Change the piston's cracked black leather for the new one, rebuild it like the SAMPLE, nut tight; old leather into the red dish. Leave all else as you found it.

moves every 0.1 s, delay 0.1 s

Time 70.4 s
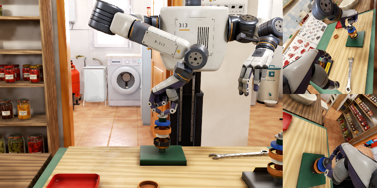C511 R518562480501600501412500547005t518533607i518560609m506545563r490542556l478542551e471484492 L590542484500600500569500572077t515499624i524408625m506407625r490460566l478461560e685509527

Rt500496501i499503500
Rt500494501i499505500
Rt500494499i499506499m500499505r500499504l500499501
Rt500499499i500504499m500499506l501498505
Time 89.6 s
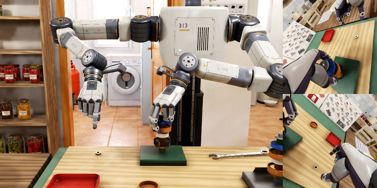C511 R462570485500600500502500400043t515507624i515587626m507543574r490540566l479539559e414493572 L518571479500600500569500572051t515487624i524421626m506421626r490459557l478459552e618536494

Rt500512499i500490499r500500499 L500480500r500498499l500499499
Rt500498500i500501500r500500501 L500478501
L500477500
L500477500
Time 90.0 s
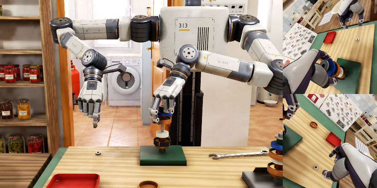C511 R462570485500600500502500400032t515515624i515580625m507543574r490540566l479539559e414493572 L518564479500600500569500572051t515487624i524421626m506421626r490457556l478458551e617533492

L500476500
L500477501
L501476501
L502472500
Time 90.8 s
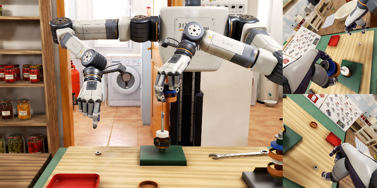C511 R462570485500600500502500400038t515511624i515583625m507543574r490540567l479539559e414493572 L523546479500600500569500572051t515487624i524421626m506421626r490457556l478458551e618524488

R528497489502493491500 L549498504
R537497486502490488500 L549498504t500482498i500510499
R541497484503489486500 L548499504
R543497484503488485500 L547498504
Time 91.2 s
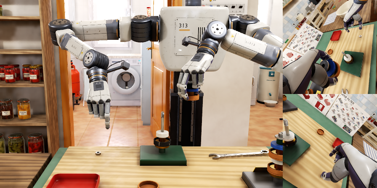C511 R474569480513599503513502401038t515511624i515583625m507543574r490540567l479539559e414495566 L542545481499600500569501572051t515487624i524421626m506421626r490457556l478458551e636525492

R544496484503488484500e506507467 L548499504e549491522
R545497485503488484500 L548498504
R543497487503489486500 L547498504
R540499493502491489500 L544498505
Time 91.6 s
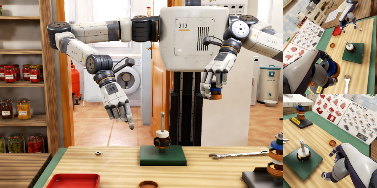C511 R492567474532594511530502404038t515511624i515583625m507543574r490540567l479539559e416498554 L562545482499600500569500572051t514487625i524421626m506421626r490457556l478458551e656522501

R536500499501494492500 L539498504
R534501505 L532498503
R531501508 L521499502t502481497
R528502510 L510500501
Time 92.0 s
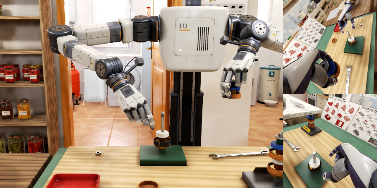C511 R506567474539591515537500407038t515511624i515583625m507543574r490540567l479539559e419502544 L576544483500600500569500572051t514487625i524421626m506421626r490457556l478458551e672518513

R521502508 L503499500500500499500
R511502505
hold
hold
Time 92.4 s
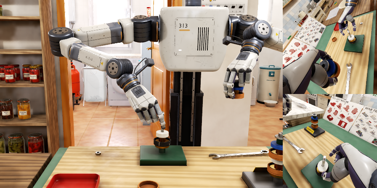C511 R513568477540591515536500407038t515511624i515583625m507543574r490540567l479539559e421504541 L578544483500600500569500572051t515487624i524421626m506421626r490457556l478458551e674517515

hold
R503507501
R506514502
R508518503
R507517503 Lt503481498i498509499
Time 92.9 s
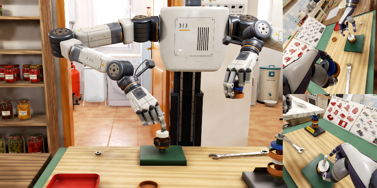C511 R515570477540591515536500407038t515511624i515583625m507543574r490540567l479539559e422506540 L578544484500600500569500572051t515487624i524421626m506421626r490457556l478458551e674517515

R506514503
R505511502
R503506501
hold
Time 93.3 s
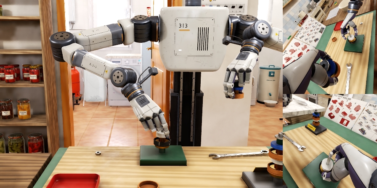C511 R517576478540591515536500407038t515511624i515583625m507543574r490540567l479539559e423509538 L578544483500600500569500572051t516487625i524421626m506421626r490457556l478458551e674517515

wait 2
Rt500505500i500495500 Lt500482497
hold
Rt500505500i500495500
Rt500504500i500495500
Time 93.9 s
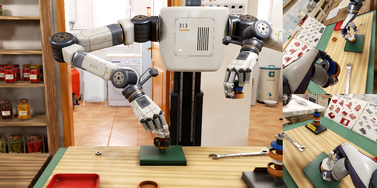C511 R517577478540591515536500407033t515514624i515579625m507543574r490540567l479539559e423510538 L578544483500600500569500572051t516487625i523421626m506421626r490457556l478458551e674517515

Rt500503500i500495500
Rt500503500i500495500
Rt500504500i500495500
Rt500504500i500495500
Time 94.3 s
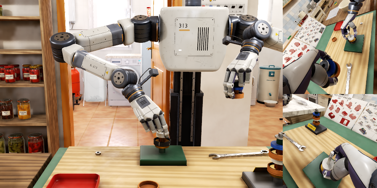C511 R517577478540591515536500407026t515517624i515574625m507543574r490540567l479539559e423510538 L578544483500600500569500572051t516487625i523421626m506421626r490457556l478458551e674517515

Rt500499500i500495500
Rt500504499i500496499r500500499
Rt500511498i501490497m500500498r500500497l500500498
Rt501519497i502485496m500500497l501500497
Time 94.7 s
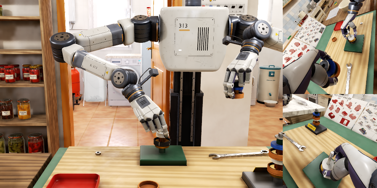C511 R517577478540591515536500407024t515518624i515570625m507543574r490540566l479539559e423510538 L578544483500600500569500572051t516487625i523421626m506421626r490457556l478458551e674517515

R500497501t501518496i502484496m500500497r500500497
R500491501t502518496i502484496m500500497r500500497l501501497
R500482500i502483496m500500497r500500497e498490500
R500473500m500500497r500500497l500500498e497484500
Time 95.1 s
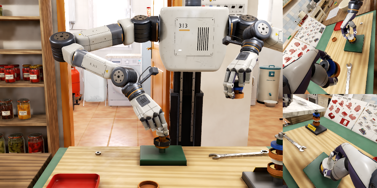C511 R517575478540591515536500407022t515520624i515570625m507543570r490540562l479540556e423509538 L578544483500600500569500572051t516487625i523421626m506421626r490457556l478458551e674517515

R500465500t501517497m500500497r500500497l500500498e496483502
R500460500
R499458500m500500497r500501497l500501498
R497458500
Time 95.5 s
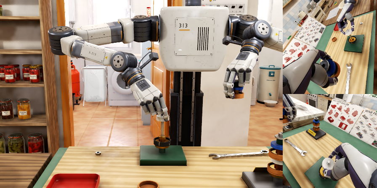C511 R517561478540591515536500407022t515520624i515570625m507543566r490540559l479540553e422503539 L578544483500600500569500572051t516487625i523421626m506421626r490457556l478458551e674517515

R487467497
R470482493m500501498r500501499l500501499
R457500490 Lt499482497i500510499
R452516489
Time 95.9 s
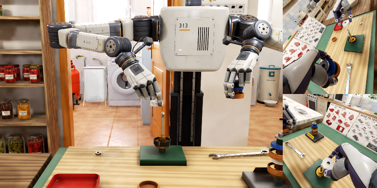C511 R510550476539591515536500407022t515520624i515570625m507544564r490541557l478541552e419498544 L578544483500600500569500572051t515487625i524421626m506421626r490457556l478458551e674517515

R457531490m500501499r499501499l500501499
R464541491
R470547493 Lt502481498
R472549493
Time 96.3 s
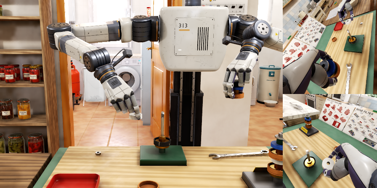C511 R494562473540590515536500407023t515520624i515570625m507545563r490542556l478542551e417499551 L578544484500600500569500572051t514487624i524421626m506421626r490457556l478458551e674517515

R472549494
R473547494e503511494
R477543495
R485538496
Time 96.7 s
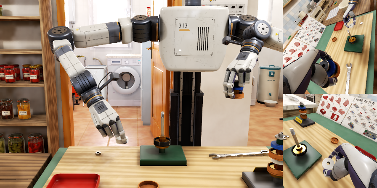C511 R483582471540590516536500407023t515520624i515570625m507545562r490542556l478542551e418504551 L578544484500600500569500572051t514487625i524421626m506421626r490457556l478458551e674517515

R493532499 Lt503481497
R498524500
R499518500
R500513500
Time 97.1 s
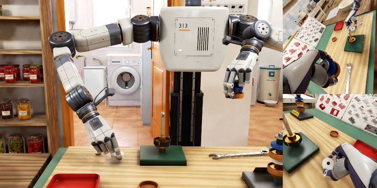C511 R480593470540590515536500407023t515520624i515570625m507545562r490542556l478542551e420509548 L578544483500600500569500572051t515487625i524421626m506421626r490457556l478458551e674517515

R500508500
hold
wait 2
R500500500t501509498i501491498
Rt499500500i500499500
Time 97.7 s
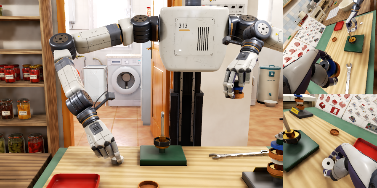C511 R480596470540591515536500407024t515519624i515570625m507545562r490542556l478542551e420511547 L578544483500600500569500572051t515487625i524421626m506421626r490457556l478458551e674517515

Rt500498500i500502500
Rt500496500i500504500
Rt500492500i500510500m500499503r500499502l500499501
Ri500510500m500499506r501497503l501498505
Rt500496500i500507500r500499506l500499503
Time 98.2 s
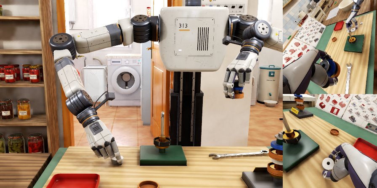C511 R480596470540591515536500407033t515514624i515577625m507545564r490542557l478542551e420511547 L578544483500600500569500572051t515487625i524421626m506421626r490457556l478458551e674517515

Ri500502500m500500506r500499504l501498505
R498495500t500501500m500500506r500500503l500500503
R494486498r500500502
R496476497r500500502l500500502
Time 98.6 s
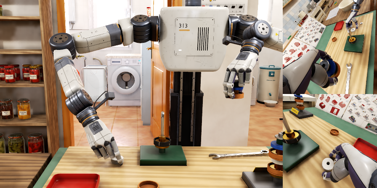C511 R479595470540591515536500407036t515512624i515582625m507544572r490540562l478540557e420511547 L578544483500600500569500572051t515487625i524421626m506421626r490457556l478458551e674517515

R503471498m499500501r500500502
R516469501r500500502
R529468503r500500502l501500501
R538468505e500487493
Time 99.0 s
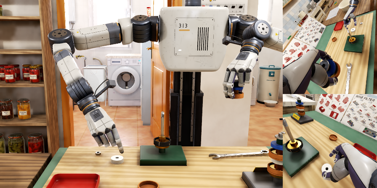C511 R482584469539591515536500407036t515512624i515582625m506544574r490540565l478540558e419506549 L578544484500600500569500572051t515487625i524421626m506421626r490457556l478458551e674517515

R541469506
R540474507l500499501
R536482508
R533490509
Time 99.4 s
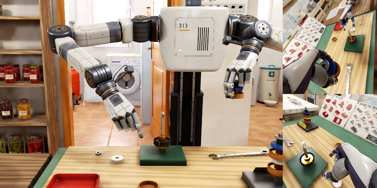C511 R498573472539591515536500407036t515512624i515582625m506544574r490540566l479539559e419502546 L578544483500600500569500572051t515487625i524421626m506421626r490457556l478458551e674517515

R530495510
R529499511
R525501510
R519502508
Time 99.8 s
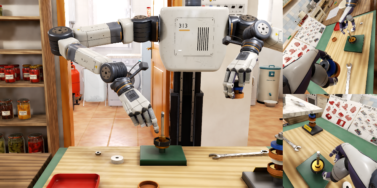C511 R510571475539591515536500407036t515512624i515582625m506544574r490540566l478539560e421504542 L578544483500600500569500572051t515487625i524421626m506421626r490457556l478458551e674517515

hold
R503500501
hold
hold
R503507502t500505500i500495500
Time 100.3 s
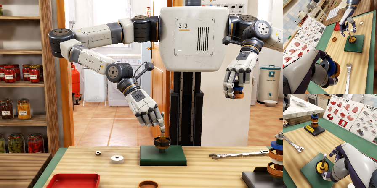C511 R513571477540591515536500407036t515512624i515582625m506544574r490540566l478539560e422505540 L578544483500600500569500572051t515487625i524421626m506421626r490457556l478458551e674517515

R506515503
R508519504i500495500
R507517503t500504500i500495500
R506514502t500504500i500495500
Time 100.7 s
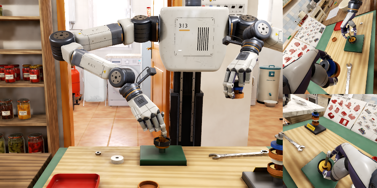C511 R516577478540591515536500407029t515516624i515577625m506544574r490540566l478539560e423508539 L578544483500600500569500572051t515487625i524421626m506421626r490457556l478458551e674517515

R504511502t500504500e503504496
R502506501t500501500
Rt501506499i501492499m500500499r500500499l500500499
Rt500503500i500496500m500500501r500501500
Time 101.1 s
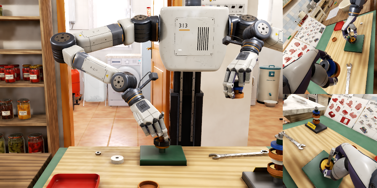C511 R517580478540591515536500407024t515520624i515573625m506544573r490540566l478539560e424510537 L578544483500600500569500572051t515487625i524421626m506421626r490457556l478458551e674517515

Rt501509498i501491498m500500499r500501498l501501498
Rt499499500i499503500m500500501r500500501l501500500
Rt500503500i500497500
Ri499499501
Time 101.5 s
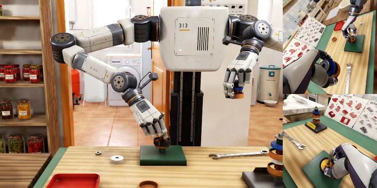C511 R517580478540591515536500407016t515525623i516568625m506544573r490540565l479539559e424510537 L578544483500600500569500572051t515487625i524421626m506421626r490457556l478458551e674517515

hold
Rt500503500i500496500 Lt502481497i498510498
Rt500504500i500495500
Ri500495500
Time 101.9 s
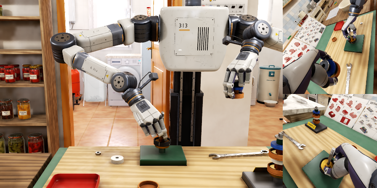C511 R517580478540591515536500407012t515527624i515565625m506544574r490540566l479539559e424510537 L578544483500600500569500572051t516487625i524421626m506421626r490457556l478458551e674517515

Rt499498500i500495500
Rt500503500i501496499
Rt501510498i502490497m500500498r500500498l500501498
Rt501518495i502486495m500500497r500500497l500500497
